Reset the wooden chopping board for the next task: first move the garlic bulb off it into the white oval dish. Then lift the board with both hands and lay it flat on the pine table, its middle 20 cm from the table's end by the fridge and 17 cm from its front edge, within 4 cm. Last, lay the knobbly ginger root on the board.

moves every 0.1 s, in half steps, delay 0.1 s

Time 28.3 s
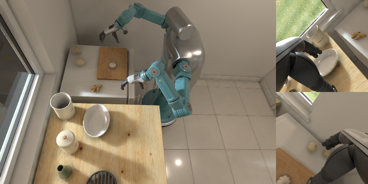C557 R476734499500600500400500497096t515488623i521606624m504606625e524712565 L518729400500600500600500502096t515512623i521394624m504394625e588725366

hold
Rt507504501i500503499m500501500
Rt537527501i501509496m500509499
Rt558557487i503525486m500522495
Rt552583467i505531479m500539482
Rt513590453i505531475m500536479
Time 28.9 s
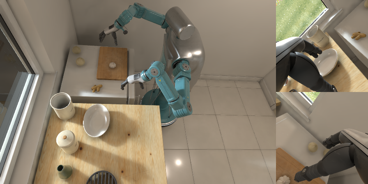C557 R476734499500600500400500497090t550510624i522614621m504616624e524712565 L518729400500600500600500502096t515512623i521394624m504394625e588725366

Rt487565462
Ri501503496m500508493
Rt487510495i500499501m501499501
Rt492499505i501490510m500473517
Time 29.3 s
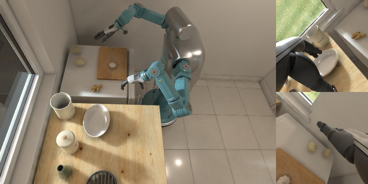C557 R476734499500600500400500497036t568596578i527643598m504651605e524712564 L518729400500600500600500502096t515512623i521394624m504394625e588725366

Rt491490513i502482514m501416514
Rt484483516i502476516m501394473
Rt479482512i502482511m501420446
Rt482487506
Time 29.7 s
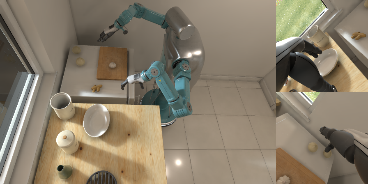C557 R476734499500600500400500497000t552592588i528621617m505572619e524712565 L518729400500600500600500502096t515512623i521394624m504394625e588725366

Ri501497500
Rt496497502m500500493
Rt499498501i500500499m500501494 Lm500501500
R500502506500498500500i500502498 Lt500494501i500506501m500506500
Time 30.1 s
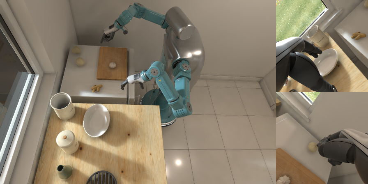C557 R476734499500600500400500497000t534580594i529608623m505540569e524712565 L518729400500600500600500502096t515512623i521394624m504394625e588725366

R502504516499494502500m500500497 Lt500489501i500511501m500512500
R503510536497488503500t499499500 Lt500492501i500507501m500511500
R503516555493482506500 Lt500494500i500505500m500505500
R503522579493474508500 Lt500497500
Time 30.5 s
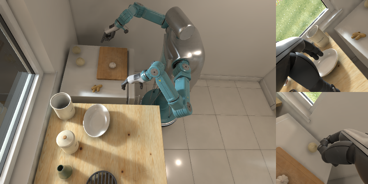C557 R476735503499600499400499493000t533578595i528606624m505540564e524713570 L518729400500600500600500502084t515503624i521404626m504404625e588725366

R505524593493468508500 Lt500490501i500507501m500502500
R505528599492466510500 Lt500498500i500501500m500501500
R506530597490464509500e553550619 Lt500493500i500503500m500503500
R505534595490464509500 Lt500503499i500499499m500501500
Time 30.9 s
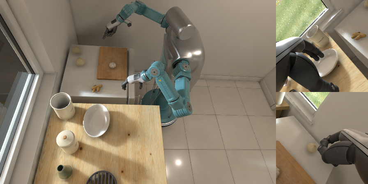C557 R477740521493599492404491472000t532578595i528606624m505540564e529724594 L518729400500600500600500502074t515496625i521408626m504406625e588725366

R504538590492464510500
R503542583492466510500 Li500498500
R503544579490466509500
R502548574490464509500
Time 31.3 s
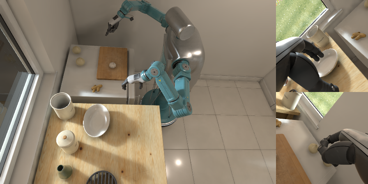C557 R478748539488598483416481449000t532578595i528606624m505540564e543734614 L518729400500600500600500502076t515498624i521407625m504407625e588726366

R504550571492464510500
R503558568492464510500
R502568570492466510500
R502578570492466510500
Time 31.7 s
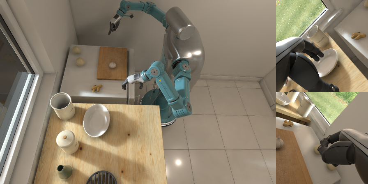C557 R479758554487596473433472431000t532578595i528606624m505540564e555742623 L518729400500600500600500502077t515499624i521406626m504407625e588726366

R503586568492466510500
R501594561492466510500
R500598552492466510500e496536488
R502602544494466510500e485540479
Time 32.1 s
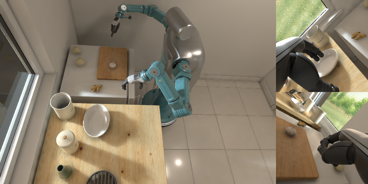C557 R479773567488593465451464421000t532578595i528606624m505540564e561750625 L518729400500600500600500502077t515499624i521406626m504407625e588726366

R501602539494468510500e474546468
R500598532494470509500e467544459
R498586525495474507500
R500566515498482506500
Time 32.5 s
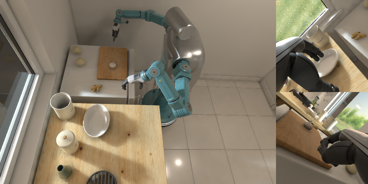C557 R479794576491590457474456414000t532578595i528606624m505540564e556759619 L518729400500600500600500502077t515499624i521406626m504407625e588726366

R501544509498488504500
R500522504501494503500
R499508502
hold
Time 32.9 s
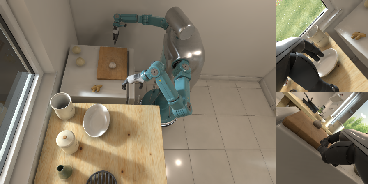C557 R480807579493588453487453413000t532578595i528606624m505540564e550763612 L518729400500600500600500502077t515499624i521406626m504407625e588726366

hold
hold
L497500501
L488502508500502500500
L472506521500504500500
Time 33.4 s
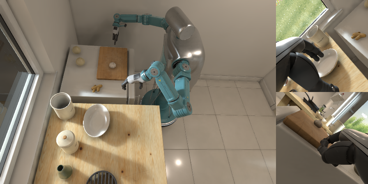C557 R479807579493588454487453413000t532578595i528606624m505540564e550763613 L518729400500600500600500502077t515499624i521406626m504407625e588725366

L455512536500506500500
L440518551503508499500
L427526568503510499500
L418536585502512501500e420488528
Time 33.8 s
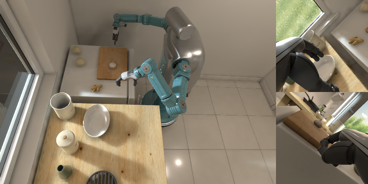C557 R479807579493588454486453413000t532578595i528606624m505540564e550763613 L509732407501600501600499498077t515499624i521406626m504407625e579724368

L413544603500514500500e416486537
L415552619500516500500e406490550
L420564634500520500500e402500561
L429574644502520501500e404506571
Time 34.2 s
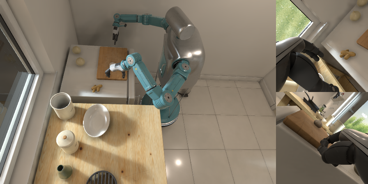C557 R480807579493588454487453413000t532578595i528606624m505540564e550763612 L490742432502600501599498486077t515499624i521406626m504407625e561722376

L441578651502520501500e409508580
L456582655499522502500e419512583
L472582655498524504500e428516587
L487580648500522504500e439518587
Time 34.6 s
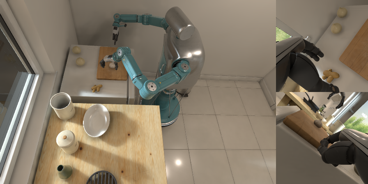C557 R479807579493588454486453413000t532578595i528606624m505540564e550763613 L478759463503600500596497471077t515499624i521406626m504407625e541723393

L500574634501520503500e452516582
L507568620501520503500e461520575
L512556602501518503500e471518566
L514546581501516503500e481516553
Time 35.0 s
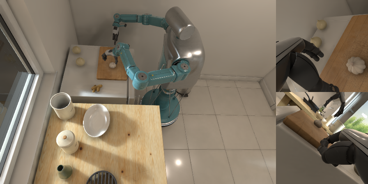C557 R480807579493588454487453413000t532578595i528606624m505540564e550763613 L478774491502600499590498457077t515499624i521406626m504407625e530727411

L513532559501512503500e487510538
L512522535501506503500e493506523
L505510515
hold
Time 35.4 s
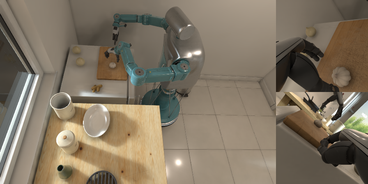C557 R480807579493588454486453413000t532578595i528606624m505540564e550763613 L481780501500600499587499451077t515499624i521406626m504407625e527729420

hold
hold
L498506499
L500518500
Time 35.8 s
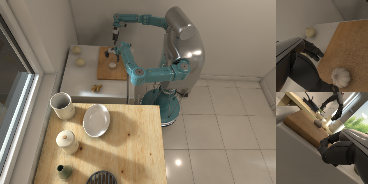C557 R479807579493588454486453413000t532578595i528606624m505540564e550763612 L481781502500600500587500451077t515499624i521406626m504407625e527729421

L500536500
L502550501501502498500
L503556499
L501552498
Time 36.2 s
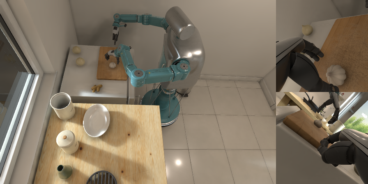C557 R479807579493588454486453413000t532578595i528606624m505540564e550763612 L481789502501600500587499450077t515499624i521406626m504407625e527733421

L500544500
L499538502
L500530500
L500522500
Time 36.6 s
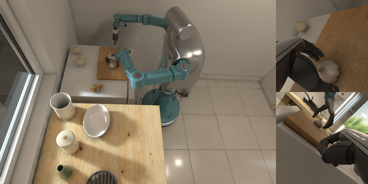C557 R479807579493588454486453413000t532578595i528606624m505540564e550763612 L481797502501600500587499450077t515499624i521406626m504407625e527739421

L500512500e500500500
hold
hold
Lt500495501i500502500m500503500
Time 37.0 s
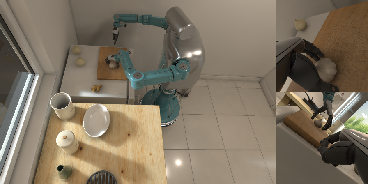C557 R479807579493588454486453413000t532578595i528606624m505540564e550763612 L481800502501600500587500450077t515499624i521406626m504407625e527740421

Lt500493501i500504500m500505500
Lt500493500m500505500
Lt500496500i500504500m500505500
Lt500497500i500504500m500505500
Lt500496500i500504500m500505500
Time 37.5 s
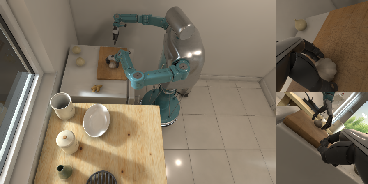C557 R479807579493588454486453413000t532578595i528606624m505540564e550763612 L481800502501600500587500450065t515492624i521410626m504412625e527740421

Li500504500m500505500
Lt500496500i500504500m500505500
Lt500496500i500504500m500505500
Lt500496500i500504500m500505500
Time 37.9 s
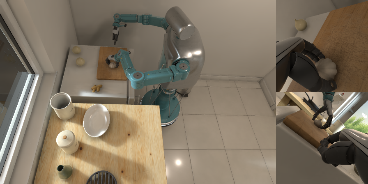C557 R479807579493588454486453413000t532578595i528606624m505540564e550763612 L481800502501600500587500450056t515488624i521415626m504418625e527740421

Lt500501500i500505500m499500500
Li500505500
Li500505500m500499500
Li500502500
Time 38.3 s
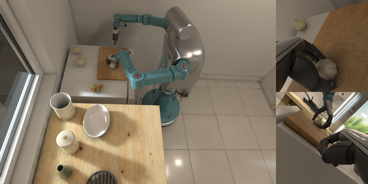C557 R479807579493588454486453413000t532578595i528606624m505540564e550763612 L481800502501600500587500450053t516488625i521420626m504420626e527740421

Lt500495500i500502500m501502500
Lt500489499i500504499m500504499
L500498500t501486499i500507499m500505499
L500492500
L500480500t501487499i500508499m500505499
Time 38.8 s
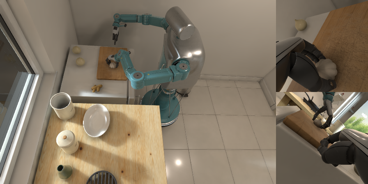C557 R479807579493588454486453413000t532578595i528606624m505540564e550763612 L481800502501600500587499450051t515487624i521422625m504420625e527740421

L500466500
L500454500
L500460500
L500474500
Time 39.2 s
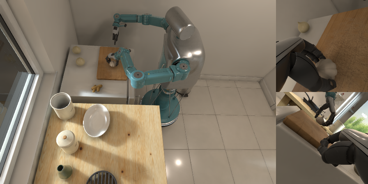C557 R479807579493588454486453413000t532578595i528606624m505540564e550763612 L481795502501600500587500450050t515486625i521422625m504421625e527737421

L500488500
hold
hold
hold
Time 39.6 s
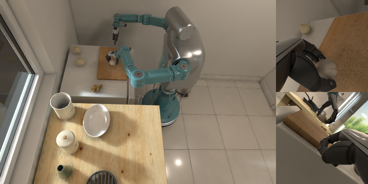C557 R479807579493588454486453413000t532578595i528606624m505540564e550763612 L481790502501600500587499450050t515486625i521422625m504421625e527735421

L497494490
L498486480
L495474459
L492464441e516476450
L489460420e527474433
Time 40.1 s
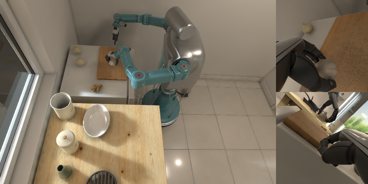C557 R479807579493588454486453413000t532578595i528606624m505540564e550763612 L481787498501600500587500450050t516486625i521422625m504421625e528734417

L488464407500498500500e533480429
L488474409500484500500e531486439
L488484417500472500500e529488451
L488492413500466500500
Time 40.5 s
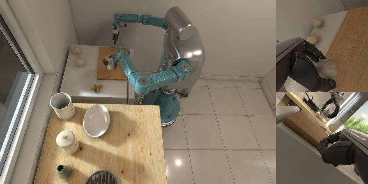C557 R480807579493588454487453413000t532578595i528606624m505540564e550763612 L478780479500600500589500454050t515486625i521422625m504421625e534729403

L487494400500464500500
L486496391500466500500
L484496390500466500500
L486496391498466499500
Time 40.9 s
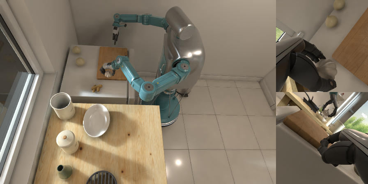C557 R480807579493588454486453413000t532578595i528606624m505540564e550763612 L476778462500600501597500475050t516486625i521422625m504421625e541729392

L486496391498468499500e537492463
L486496391500468500500
L484494392500466500500
L485494393498466499500
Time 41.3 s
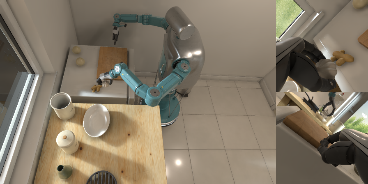C557 R479807579493588454486453413000t532578595i528606624m505540564e550763612 L472777436500600501600500502050t516486625i521422625m504421625e549729384

L486496391498466499500
L486496395500466500500
L487496400500466500500e515496489
L486498402500474500500e515496489
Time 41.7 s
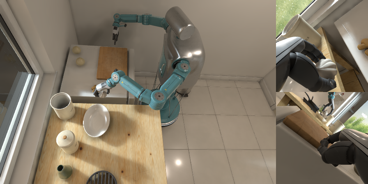C557 R479807579493588454486453413000t532578595i528606624m505540564e550763612 L469777413500600501596500527050t516486625i521422625m504421625e555729379

L487500400499484502500e519502486
L486506395e521506487
L485508394e512504492
L487514400
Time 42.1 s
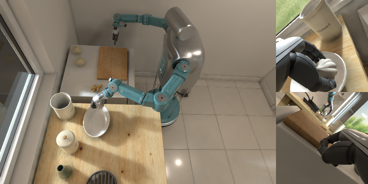C557 R479807579493588454487453413000t532578595i528606624m505540564e550763613 L466777394500600501592500539050t516486625i521422625m504421625e559730377

L490526414
L491542442
L495558470498498499500
L498560488
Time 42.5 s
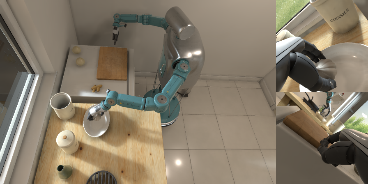C557 R479807579493588454486453413000t532578595i528606624m505540564e550763612 L464781374500600501592500539050t515486625i521422625m504421625e559732376

L499554497
L500540500
L500528500
R500500500 L500520500
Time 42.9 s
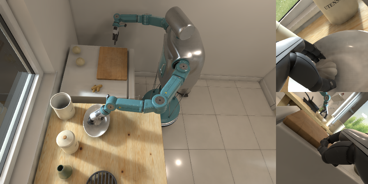C557 R479807579493588454486453413000t532578595i528606624m505540564e550763612 L463794372500600500592500540050t516486625i521422625m504421625e558736377

L500516500
hold
L502504501
hold
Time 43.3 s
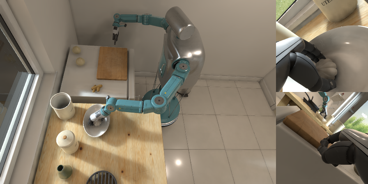C557 R480807579493588454486453413000t532578595i528606624m505540564e550763612 L463796372500600500592500540050t516486625i521422625m504421625e558737377

hold
L500500500
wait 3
L502502501t500489499i499507499m501504500
Lt500496500i500503500m500502500
L502494501500502500500t500501500i500499500m500499500
L500480500t500501500
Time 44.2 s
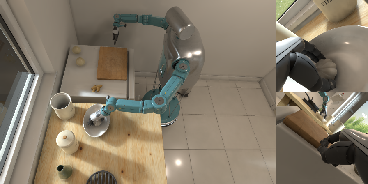C557 R479807579493588454486453413000t532578595i528606624m505540564e550763612 L463796372500600500592500540051t515487625i521422625m504420626e558737377

L500452500t500502500i500498500m500498500
L501428503t500502500i500498500m500498500
L505420524500496500500t500504500i500495500m500495500
L512428550502492496500t500507500i500491500m500492500
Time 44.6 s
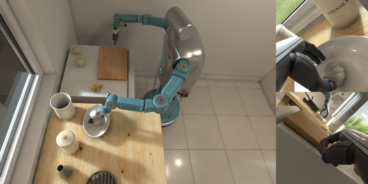C557 R479807579493588454486453413000t532578595i528606624m505540564e550763612 L464785373500600500592500539055t515489625i521420625m504418625e559735376

L518456578504486495500i500492500
L523484598507480494500e488484508
L525500607505478493500
L527500608505478493500
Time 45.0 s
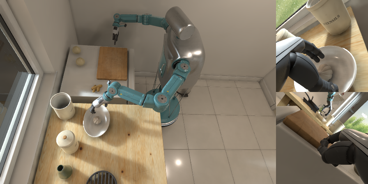C557 R479807579493588454486453413000t532578595i528606624m505540564e550763612 L468778390503600503587496550069t515495625i521411625m504411625e559731377

L527504608507478492500
L527504608507480492500
L526504610506480491500e457488537
L525502609506480491500
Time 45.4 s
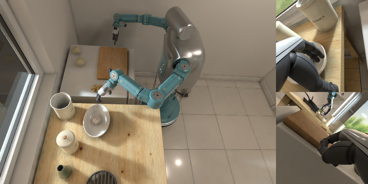C557 R479807579493588454486453413000t532578595i528606624m505540564e550763612 L474778413506599508578490562070t515496625i521411625m504411625e552730382

L525500607505480493500
L527502608507480494500
L528502606507478494500
L527504608507478492500e452496565
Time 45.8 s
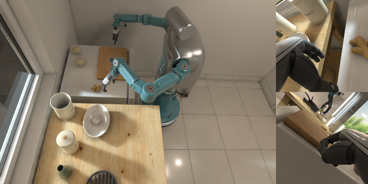C557 R479807579493588454486453413000t532578595i528606624m505540564e550763612 L479778434509599513568485571070t515496625i521411625m504411625e542728391

L524508605506476491500
L523514598506476491500e457496573
L523532591507482494500e467496566
L521552582503490497500e474510559
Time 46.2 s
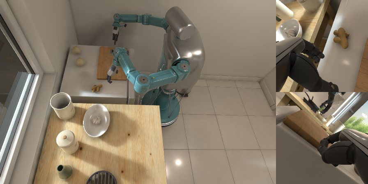C557 R479807579493588454487453413000t532578595i528606624m505540564e550763612 L486781458512597519552477582070t515496625i521411625m504411625e532728406

L516564562
L511568543
L505552524
L504534512
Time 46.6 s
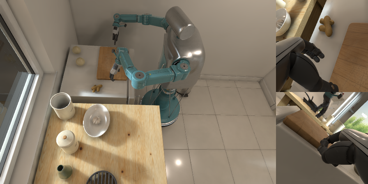C557 R479807579493588454486453413000t532578595i528606624m505540564e550763612 L489794471512597520550476583070t515496625i521411625m504411625e528733417

L502516505502500501500
hold
hold
hold
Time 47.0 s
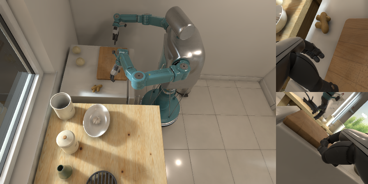C557 R479807579493588454486453413000t532578595i528606624m505540564e550763612 L489797472512597521550476583070t515496625i521411625m504411625e528735418

L497500501
R499504497498498499500 L494504504
R499506493 L495508507499500497500
R499510493 L498510506
R502510496 L498510504
